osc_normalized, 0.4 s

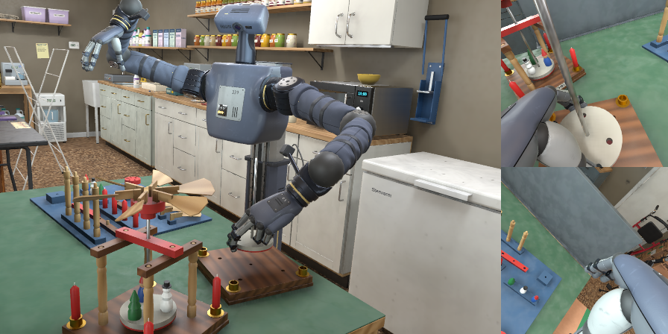R 461 -228 413, 0 0 -100, 100 0 0, 96, tips 15 -12 123, 21 106 124, 4 106 125, -13 107 122, -28 104 102. L 560 500 86, -10 -43 -90, -98 22 0, 89, tips 16 6 125, 24 -97 125, 6 -97 125, -10 -42 56, -22 -42 51. Base. Camera 1236 1057 466, -74 -63 -24, -66 75 5

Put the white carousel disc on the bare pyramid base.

[0.000, 0.000, 0.000, 0.000, 0.000, 0.000, -1.00, 0.000, 0.000, 0.000, 0.000, 0.000, 0.000, 0.000, 0.000, 0.000, 0.000, 0.000, 0.000, 0.000, 0.000, 0.000, -0.006, 0.019, -0.097, 0.000, 0.000, 0.000, -0.52, 0.000, 0.000, 0.000, 0.000, 0.000, 0.000, 0.000, 0.000, 0.000, 0.000, 0.000, 0.000, 0.000, 0.000, 0.000, 0.000, 0.000, 0.000]
